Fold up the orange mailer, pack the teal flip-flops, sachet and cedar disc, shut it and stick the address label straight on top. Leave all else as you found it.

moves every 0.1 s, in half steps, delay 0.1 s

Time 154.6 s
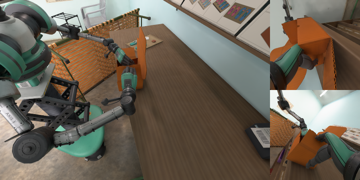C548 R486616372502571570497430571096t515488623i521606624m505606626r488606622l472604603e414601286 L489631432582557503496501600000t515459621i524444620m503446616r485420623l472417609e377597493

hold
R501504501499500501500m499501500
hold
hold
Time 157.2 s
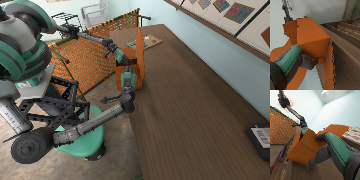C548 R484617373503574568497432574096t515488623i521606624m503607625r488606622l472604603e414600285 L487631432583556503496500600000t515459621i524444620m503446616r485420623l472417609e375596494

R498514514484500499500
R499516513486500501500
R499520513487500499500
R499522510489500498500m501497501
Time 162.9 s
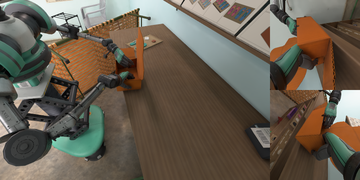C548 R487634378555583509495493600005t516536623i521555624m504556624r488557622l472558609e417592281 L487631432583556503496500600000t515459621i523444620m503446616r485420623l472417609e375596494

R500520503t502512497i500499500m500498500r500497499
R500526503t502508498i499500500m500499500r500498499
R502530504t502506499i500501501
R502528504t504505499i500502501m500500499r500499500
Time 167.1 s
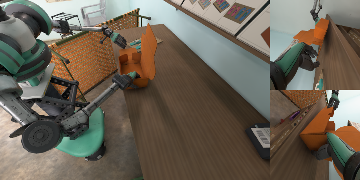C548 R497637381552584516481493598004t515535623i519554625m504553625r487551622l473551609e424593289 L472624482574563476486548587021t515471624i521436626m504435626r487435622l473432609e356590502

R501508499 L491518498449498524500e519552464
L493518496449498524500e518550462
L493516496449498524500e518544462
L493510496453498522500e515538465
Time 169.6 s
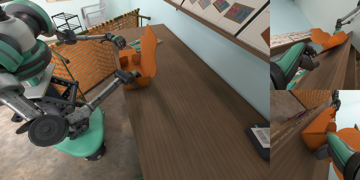C548 R500637382554584510473506596004t516535623i520554626m504553625r488550622l472551609e428591292 L468629489556556439465583544021t515471624i521436626m504435626r487435622l473432609e366604490

R501502499500500497500
hold
Rt499518494i501488495m500497499r500496498
R500500500t499506499i501496499m500499500r500499499
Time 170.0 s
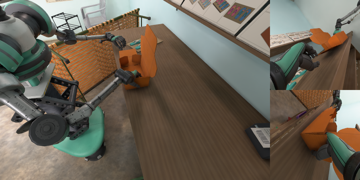C548 R500637382554584509473507596004t515535623i519554625m504553625r488550622l472551609e428590293 L468629489556556439465583544021t515471624i521436626m504435626r487435622l473432609e366604490

R500496500t500499500i500501500m500501500r500501500l500501500
R500484500i499501500m500501500r500501500l500502500
R500468500t500499499i499502499m500502499r500502500l500503500
R500452500t500499500i499503500m500503500r500502500l500503500
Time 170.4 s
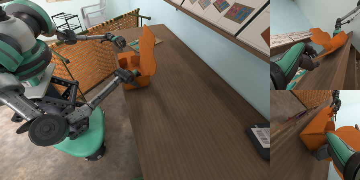C548 R500635382554584509474507596008t516532624i519556625m504555625r487553622l473552609e428590292 L468629489556556439465583544021t515471624i521436626m504435626r487435622l473432609e366604490

R500442500t500496500i500507500m500507500r500507499l499506500
R500434500t500491500i501513500m500513500r501518499l499514500
R499434507500498497500t500484499i502516500m500514500r501521499l501522500
R499452543497496489500t499479499i502519500m500519500r501520499l500521501
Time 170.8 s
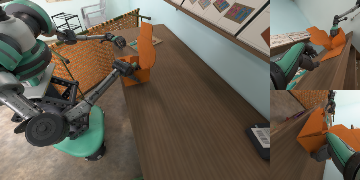C548 R500622383555583509473507596029t516522624i519567625m504566625r488566622l472564609e430587291 L468629489556556439465583544021t515471624i521436626m504435626r487435622l473432609e366604490

R499474582495492482500t499476498i502522499m500518500r500517500l500521500
R493490601502490491500t499475497i502525498m500519500r499516500l500515499
R487500601510490509500t500480498i500518499m500517500r499517500l501513497
R481512593517492529500t501491500i500511500m500517500r500516500l501512495
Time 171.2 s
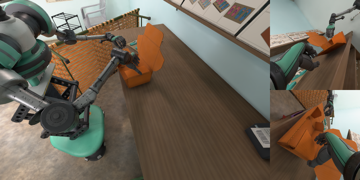C548 R499617400559580513468508594085t515492622i522596624m504589625r488590622l472590609e435586301 L468629489556556439465583544021t515471624i521436626m504435626r487435622l473432609e366604490

R476516583522496541500t502500502m500515500r500513500l500511495e513514566
R473522572524498548500t503504502i500502501r500509500
R474530568523500553500t506507504i500503500r500504500l499507496
R474532565523502555500t509510504
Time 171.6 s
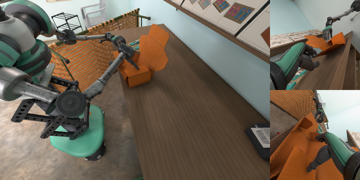C548 R493619418533590527467485593096t507479619i521604625m504606626r487606622l473602604e439589316 L468629489556556439465583544021t515471624i521436626m504435626r487435622l473432609e366604490

R471536565524502557500t514516508
R467542570526502555500t519522512l499502499
R467554570524502551500t523525514
R481562548520502534500t517520509
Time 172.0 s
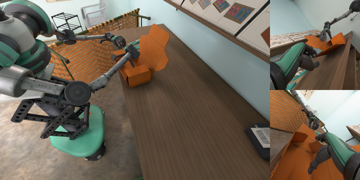C548 R485624433500593538479463590096t514485622i521604625m504607626r487607622l472603603e439591330 L468629489556556439465583544021t515471624i521436626m504435626r487435622l473432609e366604490

R495536517t498500500
R497528497t493493498
R497520497
R501514499
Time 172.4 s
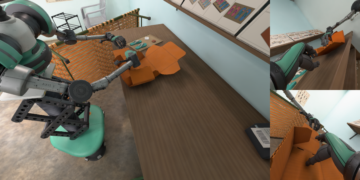C548 R484632437491589544484455588096t517491624i521604625m504607626r488607622l472604602e436596338 L468629489556556439465583544021t515471624i521436626m504435626r487435622l473432609e366604490

R501512501
Rt499499500
Rt498499500
hold
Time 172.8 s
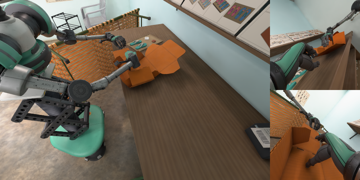C548 R484633437491589544484455588096t517488623i521604625m504607626r488607622l472604602e435596339 L468629489556556439465583544021t515471624i521436626m504435626r487435622l473432609e366604490

hold
Rt497498499 L490492481502502491500
L480484463506504484500
L473480455509504481500
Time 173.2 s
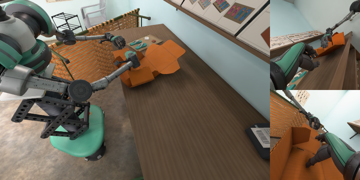C548 R484633438491589544484455588096t517488623i521604625m504607626r488607622l472604602e435596339 L467628486558555439469583545021t515471624i521436626m504435626r487435622l473432609e365604490

Rt497498499 L478482456506504481500e465520482
Rt497498499 L493494456504504487500e483522477
L508504459
Rt497497499 L515504462499502499500
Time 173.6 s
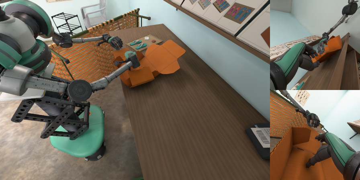C548 R483633438491589544484455588096t516488623i521604625m504607626r488607622l472604602e435596339 L463625476562551440479584550021t515471624i521436626m504435626r487435622l473432609e357608487

L517494467
L514478472
Rt496498499 L510470477
L505478488
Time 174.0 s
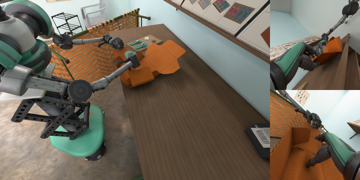C548 R483633438491589544484455588096t516488623i521604625m504607626r488607622l472604602e435596339 L466622470562550439480584550021t515471624i521436626m504435626r487435622l473432609e358610485

L503492497
hold
hold
Rt496497499 L499508504t500497500i500504500m500503500r500504500l500503500
Rt495497498 L499512507t500495500i500506500m500506500r500506500l500505500
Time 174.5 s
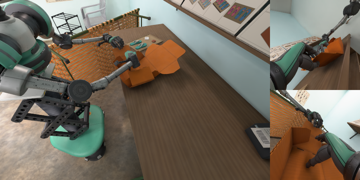C548 R483633438491590544484455588096t516488623i521604625m504607626r488607622l472604602e435596339 L467621469562550439480584550021t515471624i521436626m504435626r487435622l473432609e357610485

L500510506t500495500i500506500r500506500l500505500
Lt500496500i500506500m500506500r500506500l500505500
L507502504500504500500t500496500i500506500m500506500r500506500l500505500
L514500505500508500500t500496500i500507500m500506500r500506500l500505500
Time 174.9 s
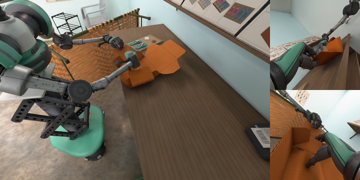C548 R483633438491589544484455588096t515488623i521604625m504607626r488607622l472604602e435596339 L466622470562550439480585549010t515466624i521442626m504441626r487442622l473438609e357610485

L520500507500510500500t500495500m500506499r500505500l500505500
L523502507500512500500t500495500l500505500
Rt498497498 L523502507500512500500t500497499i499504498m500501499r500506499l500508500
Rt501497499 L522500506501512501500t500493497i499506497m501501499
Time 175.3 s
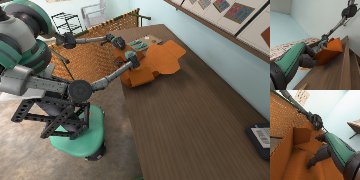C548 R484633438491589544484455588096t511487622i521604625m504607626r488607622l472604602e435596339 L470622471557550435484585550000t515463625i522447626m504448625r487448622l472445609e366609485

Rt502498499 L520498505501512501500t501488495i499508497m501502499r501502499
Rt504498499 L517498505500510500500i499506498r501502499
Rt504498499 L510500504i499507498m500502499
Rt505498500 L504500501r500502499
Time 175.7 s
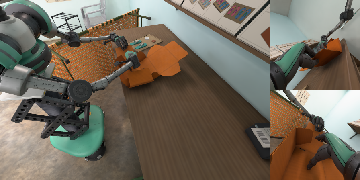C548 R484633438492589544483455588096t511486621i521604625m504607626r488607622l472604602e435596339 L474622472552550430488585552000t516463624i521449626m504448625r487450622l472451609e376606485

Rt505498500 Lt500488496
Rt505497500
R499504499t506498500
R497494497t506498499
R497482495497504503500t506498499
